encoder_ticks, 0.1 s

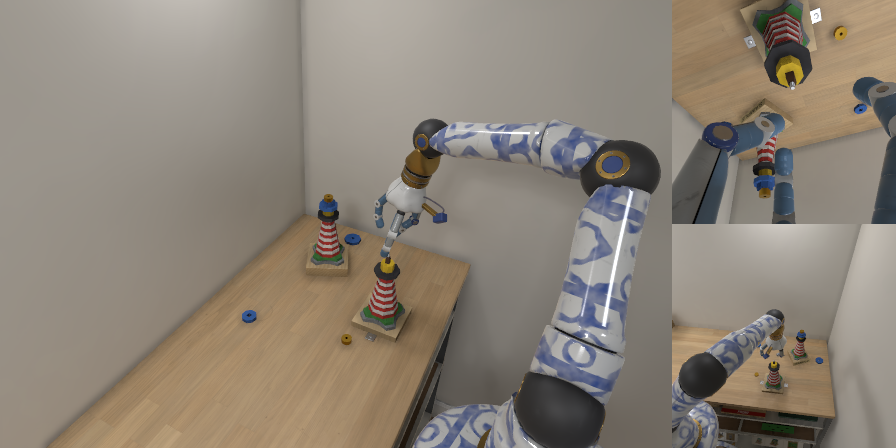R joints 84 36 74 96 -32 62 -58, 499 -232 264, 25 4 -97, 57 80 18, 59, tips 0 -8 146, 61 35 147, -29 17 147. Torso joints 532. Base. Camera 59 491 843, 53 -64 -56, -76 -65 2
3001,2462,2891,3138,1679,2751,1384,59,0,-8,146,61,35,147,-29,17,147,532,0,0,2048

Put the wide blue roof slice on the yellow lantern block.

2999,2466,2889,3134,1678,2753,1382,59,0,-9,146,61,35,147,-29,17,147,532,1,-7,2048
